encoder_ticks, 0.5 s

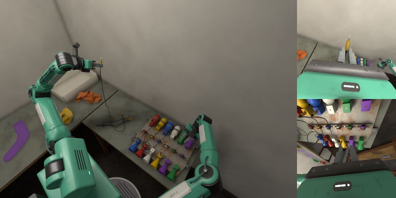R joints 106 21 -124 60 -37 94 15, 660 -168 196, -48 21 -85, 14 -94 -32, 22. L joints 146 75 -90 113 88 -91 -123, 486 427 612, 84 3 -55, 20 -95 26, 10. Torso joints 628. Base. Camera 154 -285 1145, 48 44 -76, 69 -73 1
3249,2290,638,2728,1627,3117,2215,22,3707,2901,1028,3335,3052,1018,649,10,628,0,0,2048

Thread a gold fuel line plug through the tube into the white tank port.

3248,2290,638,2729,1627,3115,2215,22,3610,2760,962,3301,3269,992,618,0,629,0,0,2048
